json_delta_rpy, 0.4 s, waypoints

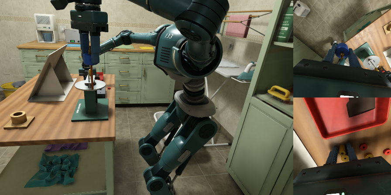R 535 -398 12, -1 0 -100, -100 -2 1, 29. L 421 318 356, 1 0 -100, 62 -79 0, 39. Base. Camera 353 859 469, -17 -90 -40, -99 16 6

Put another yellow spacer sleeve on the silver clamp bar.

{"right": {"position": {"x": 0.2, "y": 0.4, "z": -1.5}, "rotation": {"roll": -0.3, "pitch": -0.2, "yaw": -0.1}, "grip": 0.00}, "left": {"position": {"x": 0.5, "y": 0.0, "z": -0.4}, "rotation": {"roll": -0.2, "pitch": 0.0, "yaw": -0.4}, "grip": 0.00}, "base": {"forward": 0.0, "left": 0.1, "turn_left": 0.0}}
